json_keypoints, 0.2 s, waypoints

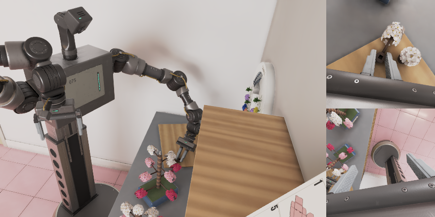R 362 -282 540, 0 0 -100, -60 -80 0, 110. L 478 336 26, -1 -67 -74, -100 1 0, 21. Base. Camera 1014 -626 1086, -48 69 -54, 80 60 5
{"right": {"points": [362.5, -282.0, 660.2, 401.8, -230.3, 540.2, 323.2, -333.9, 540.2]}, "left": {"points": [479.1, 416.6, 115.2, 457.9, 336.3, 26.2, 498.9, 335.8, 26.3]}, "base": [0.0, 0.0, 0.000]}

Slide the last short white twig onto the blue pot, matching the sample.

{"right": {"points": [362.2, -282.4, 660.0, 401.4, -230.5, 540.0, 323.1, -334.3, 540.0]}, "left": {"points": [478.9, 415.9, 161.4, 459.5, 335.7, 72.2, 497.5, 335.3, 72.4]}}
